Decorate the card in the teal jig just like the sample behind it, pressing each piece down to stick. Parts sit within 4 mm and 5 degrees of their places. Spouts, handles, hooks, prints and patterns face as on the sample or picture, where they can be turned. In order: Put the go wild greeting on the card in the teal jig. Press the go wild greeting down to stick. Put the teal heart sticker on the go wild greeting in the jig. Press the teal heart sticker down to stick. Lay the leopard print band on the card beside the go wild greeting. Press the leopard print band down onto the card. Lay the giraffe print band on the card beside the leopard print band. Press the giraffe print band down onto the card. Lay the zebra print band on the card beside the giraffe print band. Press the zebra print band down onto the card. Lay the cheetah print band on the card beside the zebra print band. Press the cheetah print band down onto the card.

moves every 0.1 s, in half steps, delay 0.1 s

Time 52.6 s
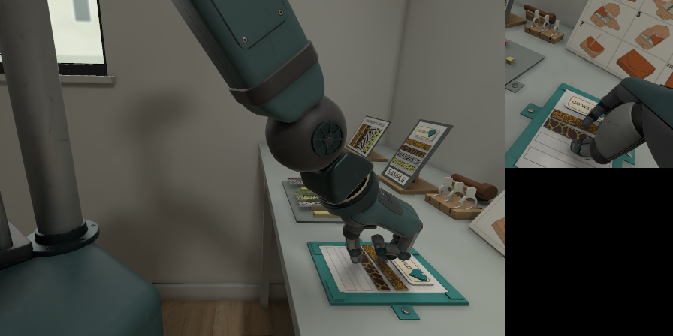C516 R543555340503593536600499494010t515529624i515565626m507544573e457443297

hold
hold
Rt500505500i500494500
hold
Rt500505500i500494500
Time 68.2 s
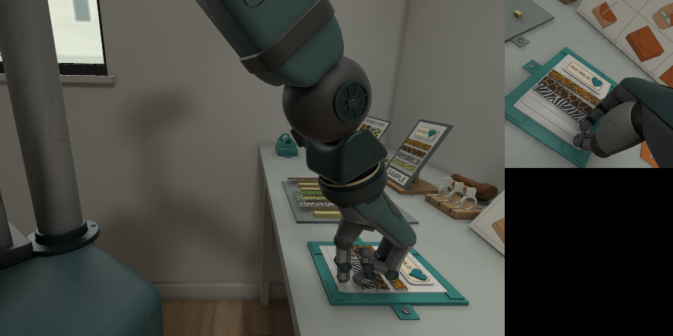C516 R533556330479596517598521502000t515537624i516557625m506544574e453442295

R502480509504502495500t500505500i500496500
R509488518507502490500
R512500529511504484500t500505500
R513506533512504483500t500504500i500496500
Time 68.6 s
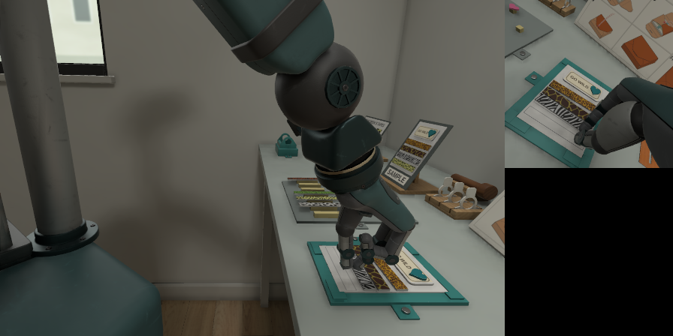C516 R534552333485597521599515502000t515540625i516554625m506544574e450441294

R511506532513504485500t501505499i501496499m500500499
R511502524512504486500t501510496i502490496m500500497
R508502517508502491500t501511496i502489496
R502502509t500505499i500496499m500500497
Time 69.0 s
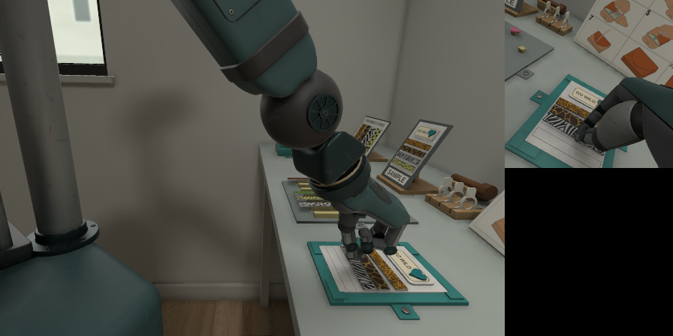C516 R537553339496595530600505500000t515542624i517553625m506544573e452442295

R500500503502500499500m500500497
R500500500t501504499m500500497
Rt501504498m500500497
hold
R500506500
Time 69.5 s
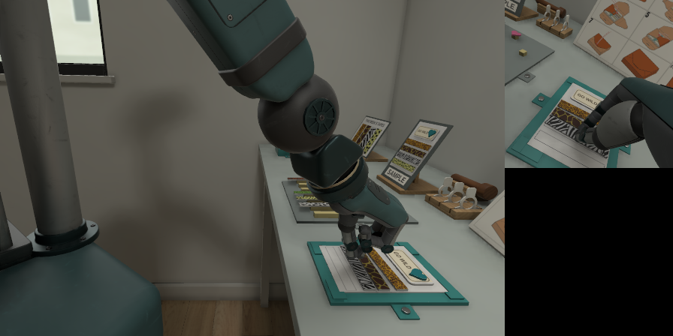C516 R537554340497595531600504499000t515542625i516553626m506544569e452442296

R500514500i501496499
R500518500
R500514500i501497499
R499512498
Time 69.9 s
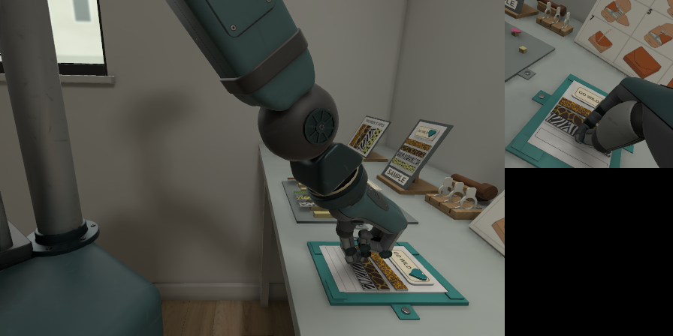C516 R538556340497595531600504499000t515542624i517553626m506544568e454443297

R499512498
R497512500t500504498
hold
Ri500499499
hold
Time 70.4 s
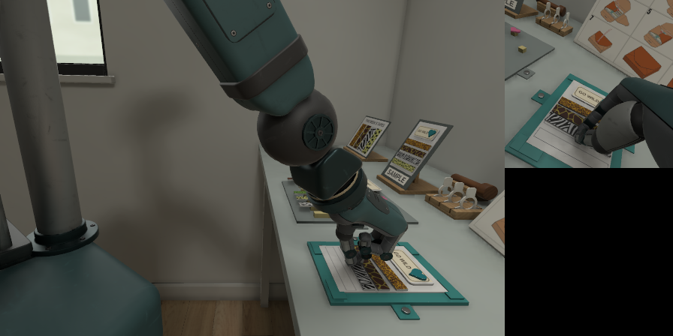C516 R538556340498595531600503499000t515541624i517552625m506544568e454443297

Rt500504499
R497500502
R496484505498496501500
R498462511496492498500
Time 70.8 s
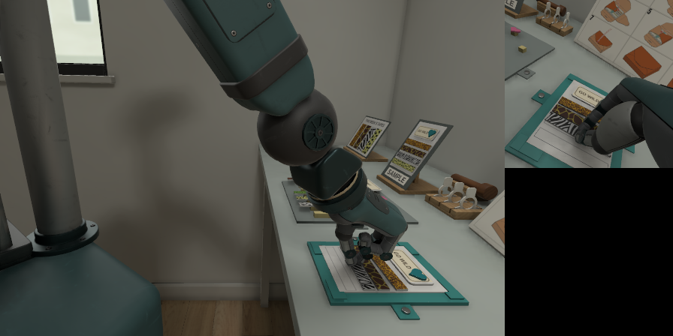C516 R538556340497595531600503499000t515541624i517553625m506544568e454443297

R499446518492484493500
R499456531489474488500
R499476548484462482500
R498490567479450476500
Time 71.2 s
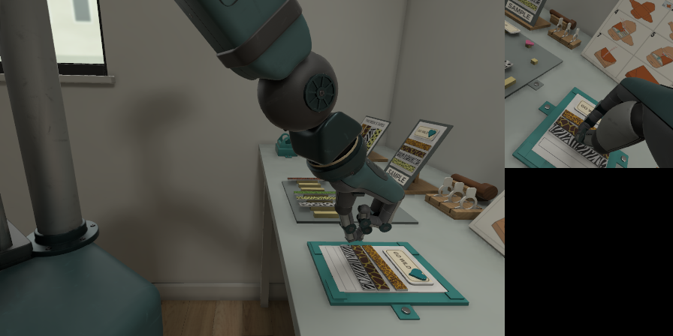C516 R537548343499597525599499511000t515542624i517553625m506544568e449441295

R495498579474440469500
R494500585472436466500
R492502589471436465500t501502499i501498500m500500501
R492502589473438461500t500499499i500501500m500500502
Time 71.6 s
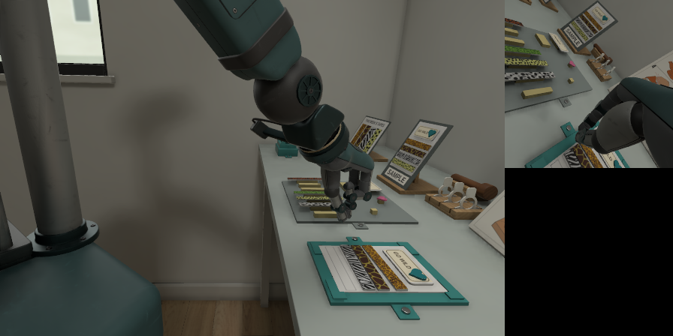C516 R538547358513599508584485552000t515542624i517553625m506544568e452442300

R492502589473440458500t500492500i499506501m500500505
R491502587473442458500t500489500i499510500m500500506
R490506586473444458500i499509500
R490508586473446455500i499505500
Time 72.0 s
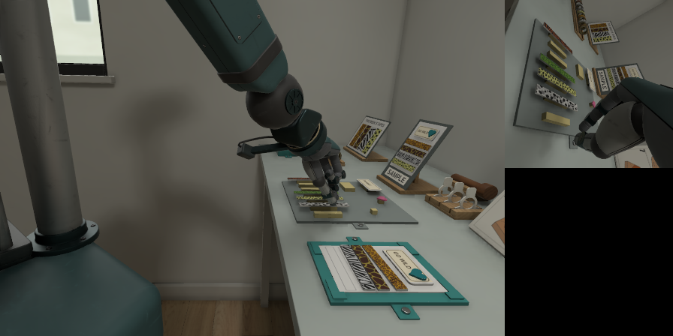C516 R538547376540591499547481586000t515536624i516558626m506544572e455445307

R491514580476450455500
R492518569480460460500
R492518556485468467500t500500501
R493514538490478477500t500501501
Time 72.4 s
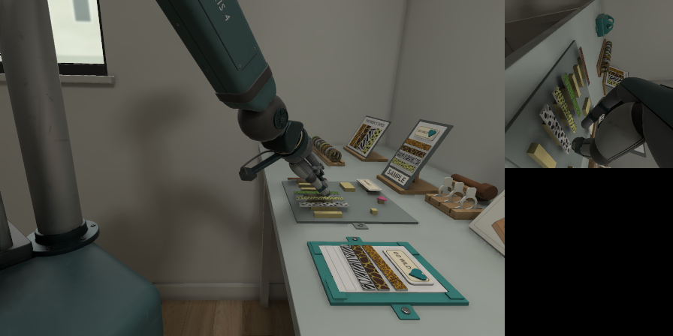C516 R538549392567574502508490599008t515531624i516563626m506544574e459449316

R495508524495488486500
R498504511498494494500
hold
R497500500
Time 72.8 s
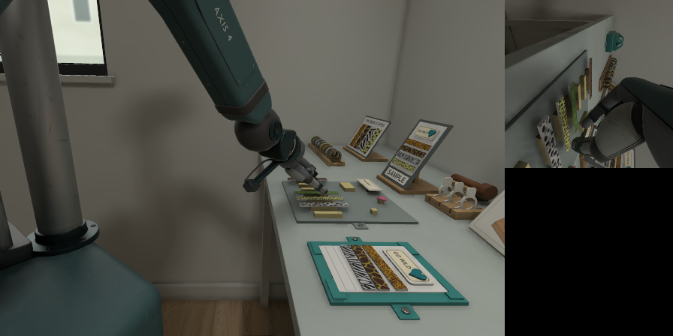C516 R538551398575566506496495600007t515532625i515563626m506544574e461451320

hold
hold
R500500500
R500504500
R500512500
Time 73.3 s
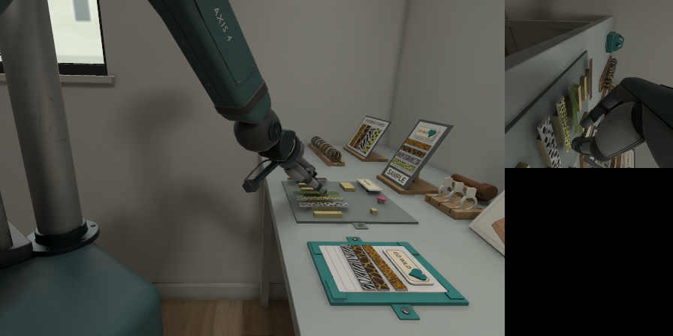C516 R537551398575566506496495600007t515532625i515563626m506544574e461451320

R500520500
R500522500
R499520498
R499518498
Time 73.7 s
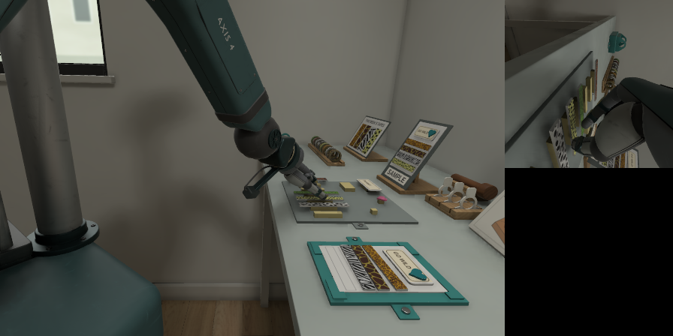C516 R537554399575566506496495600007t515532625i515563626m506544574e463453322

R500512500
hold
hold
R500500500t500504500i500496500
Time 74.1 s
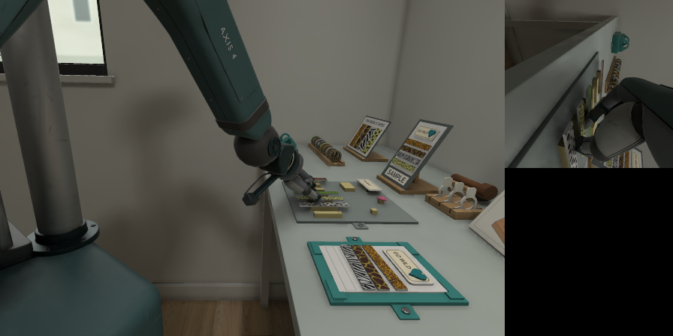C516 R537557398575566506496495600007t515532624i515563626m506544574e464454323

Rt501504499i501496499m500500499
Rm500500497
Rt501504499i501496499
Rt500504499m500500497
Rm500500498
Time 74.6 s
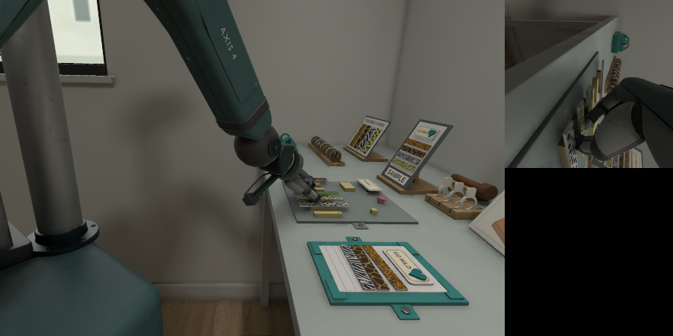C516 R537557398575566506496495600004t515533624i516560626m506544571e464454323

Rm500500498
hold
Ri500496499
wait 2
R500488500
R499474498
R498462491502504503500
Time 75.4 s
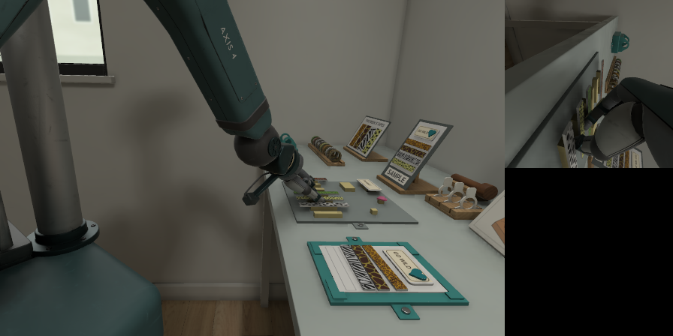C516 R537556399575566506496495600003t515533624i516560626m507544570e464453323

R499460483504508509500
R500468467508516517500
R500478450514524525500
R499480430518534534500
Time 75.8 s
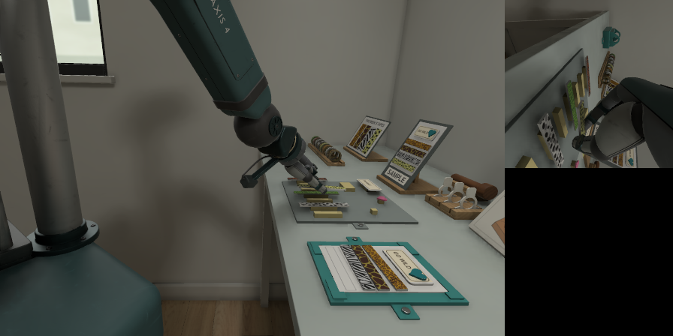C516 R537549395571570504502491600003t515533624i516560626m507544570e460449317

R501478419523542540500
R501480412524548542500
R503482408526552541500
R503484405527554539500
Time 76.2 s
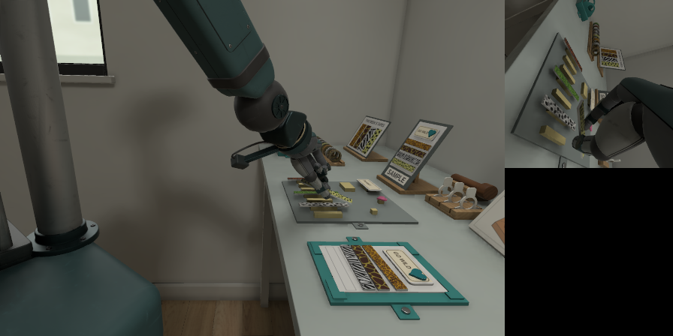C516 R536545378549587499535481592003t515533624i516560626m507544570e454444307

R502486403527556539500
R502492403526558538500
R502496403528560537500
R500498402528562534500
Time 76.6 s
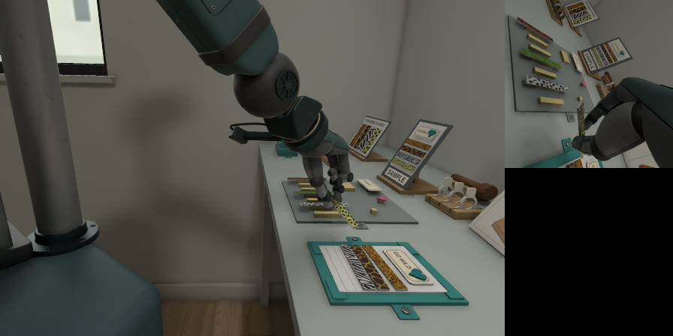C516 R534543359522597504574480564003t515533624i516560626m507544570e447441297

R500500402529562531500
R501502409528558527500
R501506422523552523500
R500510440518538517500
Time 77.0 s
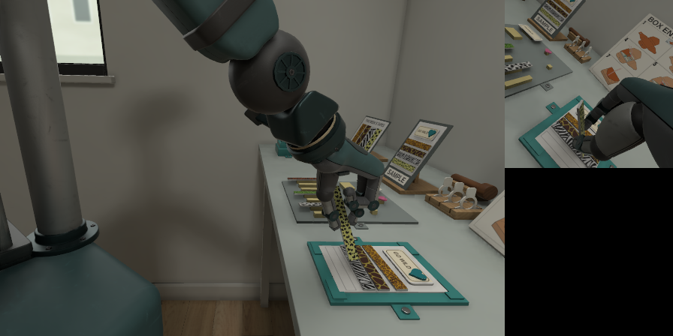C516 R533543340505598520597491521003t515533624i516560626m507544570e440440291

R501516462510526510500
R502522486506512505500
R502526506504504502500
R502524519504500499500
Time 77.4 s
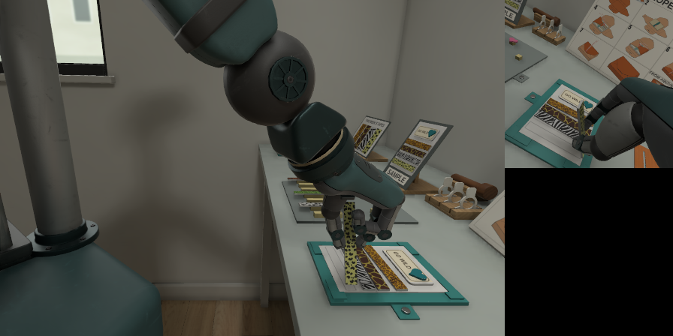C516 R532546333501596529600499500003t515533624i516560626m507544570e440440290

R501522524504500499500
R499524526506500501500
R500526523506500501500
R500528513
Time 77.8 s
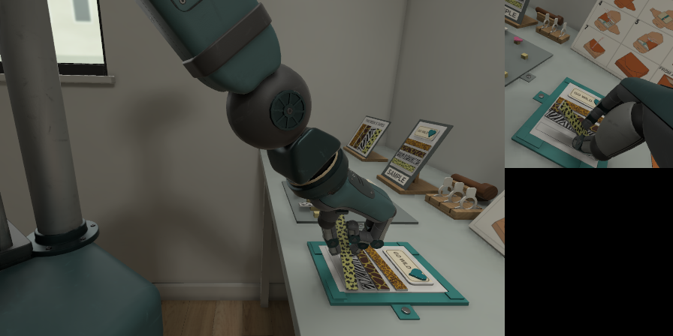C516 R533551338501594533600499499003t515533624i516560626m507544570e446441293

R498524504502500499500
R498514501
hold
hold
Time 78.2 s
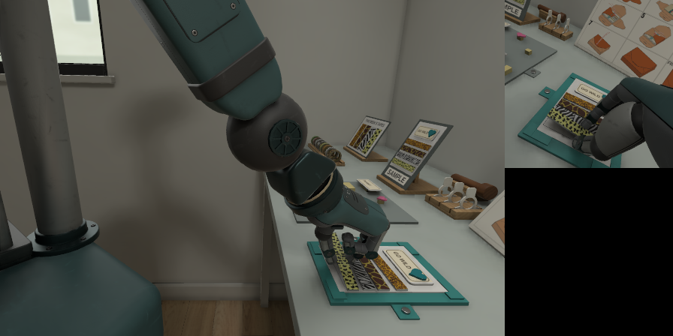C516 R533556339502594534600499499003t515533624i516560626m507544570e450441295

hold
Rt501502500i500498500
Rt501500500i500499500
Rt500498500i500502500
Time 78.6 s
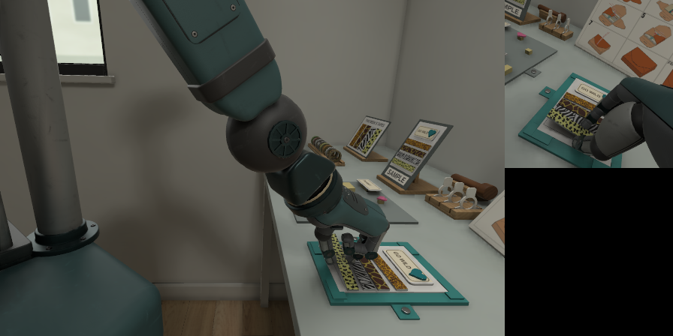C516 R532556339502594534600499499004t515533625i516560626m507544570e450441295

Rt500496500i500504500
Rt500496500
Ri500504500m500500501
Rt500499500m500500502
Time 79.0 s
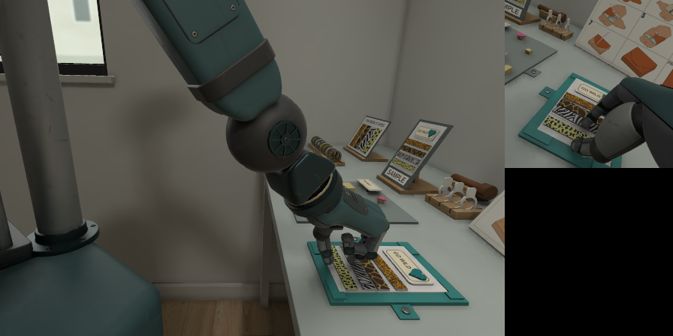C516 R532556339502594534600499499009t515529625i516564626m507544570e450441295

hold
Ri499500500m500500502
Rm500500502
hold
Rm500500502
R500498500
R500492500
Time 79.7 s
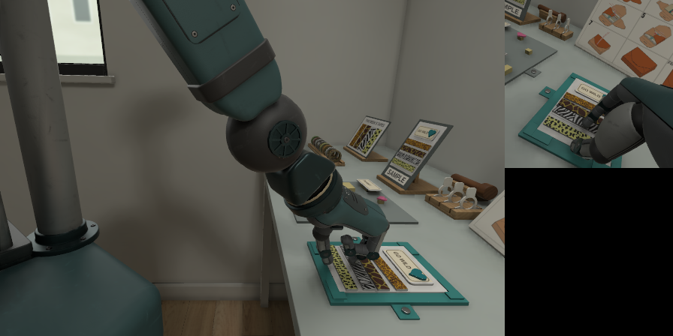C516 R532556339502594534600499499011t515529625i515565626m507544573e450441295

R500490500t500506500i501493500
hold
Ri501492500
Rt500505500i501492500
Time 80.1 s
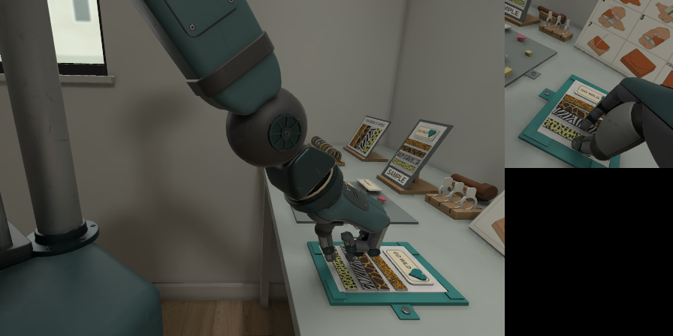C516 R532555339502594534600499499003t515533625i516559626m507544574e449441295

Rt500505500i501493500
Rt500505500i501494499
Rt500505500
Ri500498499
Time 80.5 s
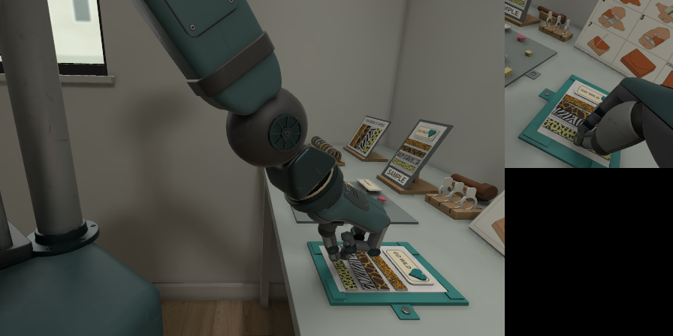C516 R532555339502594534600499499000t515538625i517551626m507544574e449441295

Rt500506498i500496498m500500499
Rt500504498i500497499m500500498
Rt500503499i500501500m500500499
Rt500504499i500501500
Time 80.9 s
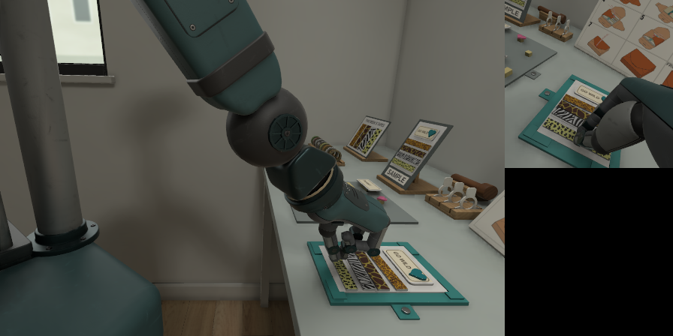C516 R532555339502594534600499499000t515538625i517549625m507544573e449441295

Rt500505499i500499500
Ri500501500
Rt500504499m500500501
Rt501506498i501496499m500500499
R497502500t501506498m500500497
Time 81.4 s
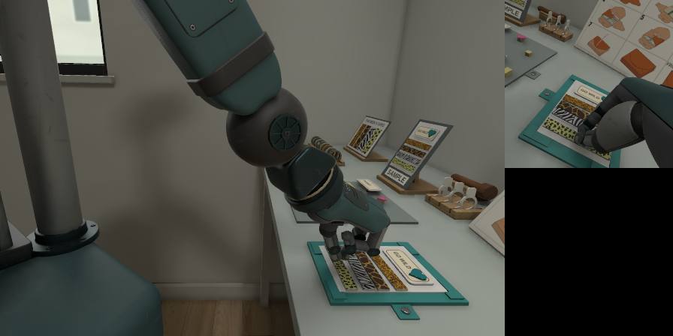C516 R532555339502594534600499499000t515540625i517552626m507544573e449441295

R493504498i501494498
R492508499i501495499m500500497
R494512499
R500514500m500500498
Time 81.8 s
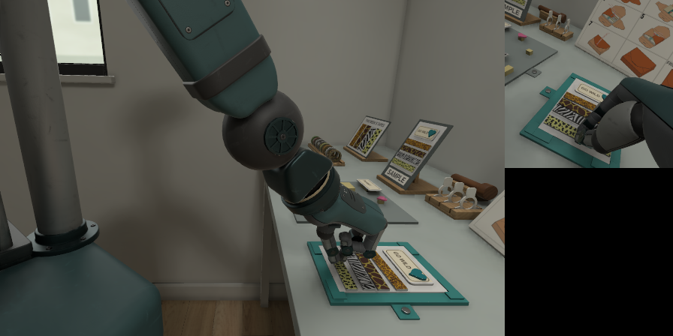C516 R531555339502594534600499499000t515541624i517551626m507544570e449441295

R500512500t500504499
Rt501503499i499500500m499500500
R498510501t500502499i499501500m500500502
Ri500501500m500500503
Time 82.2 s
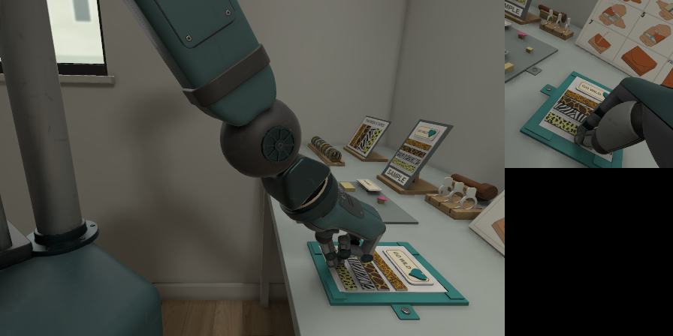C516 R531557339502594535600498499000t515539625i518550625m506544568e450441295

Rt500504499i501500500
Rt500503499i500501500m500500502
Rt500507498i500498499
Rt500503499i500502500
Rt500504498i500500499
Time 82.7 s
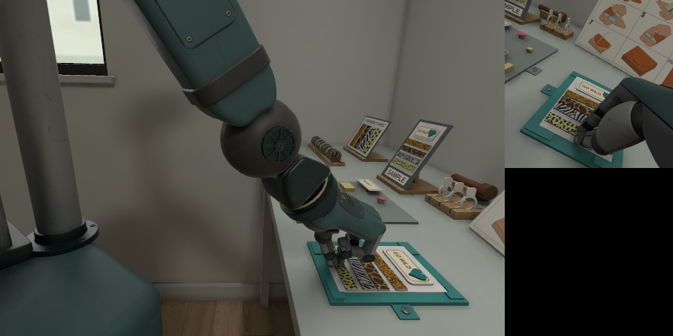C516 R531557339502594535600498499000t515539625i518549625m506544572e450442295

R499500498t501507497i501497498m500500499
R499486498i500498499m500500497
R502462496497498502500t500504499i500501500
R504438489494496505500i500502500m500500497
R509434476484494509500t500499499i500506501m500500499
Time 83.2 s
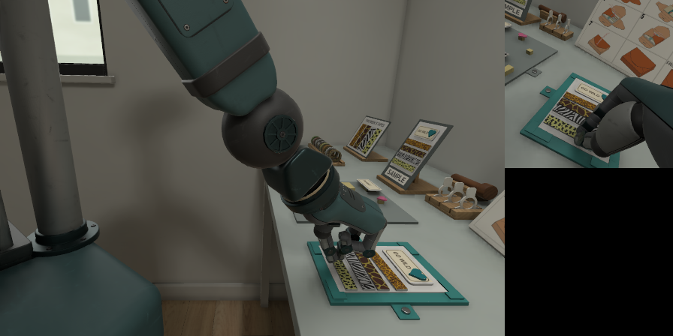C516 R532553339501594533600499500000t515538624i518548625m506544570e447441294

R514440462475488517500t500487500i498520503m500500502
R517448457473486521500t500475500i498529502m500500505
R517454457476486521500t500476500i498529501m500500505
R513466465482488516500i498521499
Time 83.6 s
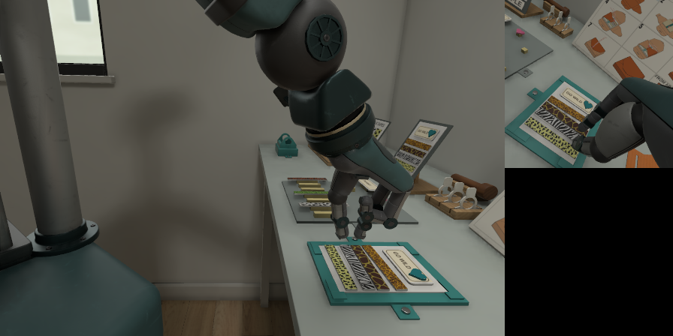C516 R534540331489598518599510506011t514528624i517563628m506544571e441440291

R509478476488490511500t500494500i499509498m500500502
R505488486i500502498
R501496494498498501500t501500500
R500500497t501501500
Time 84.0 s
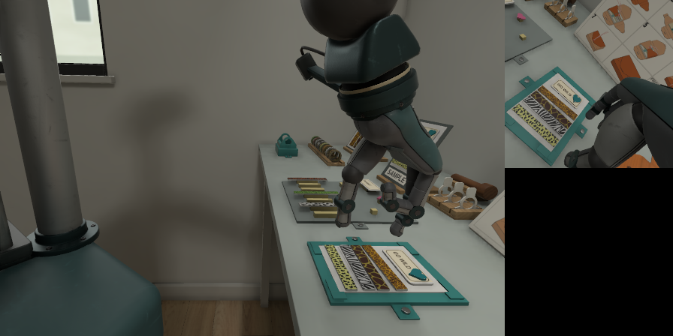C516 R535535326479598508597520512035t514512624i515581626m506544574e442440291

R502500499500500500500i500499500
Rt500501500
R500500500
Rt500501500
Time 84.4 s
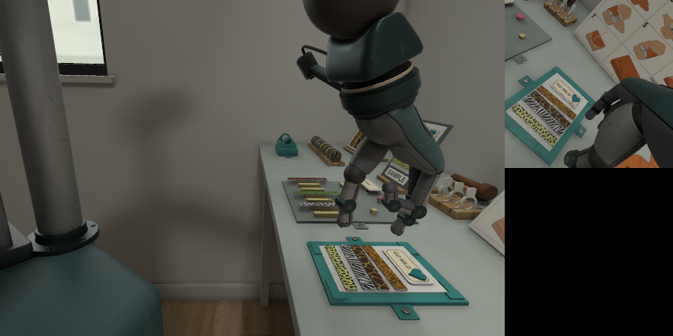C516 R535535326479598508597520512034t515513624i516580625m506544574e442440291

hold
hold
hold
hold
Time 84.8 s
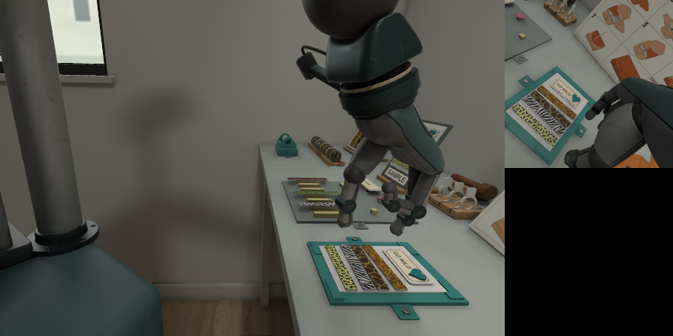C516 R535535326480598508597520512033t515514624i516580625m506544574e442440291

hold
hold
hold
hold
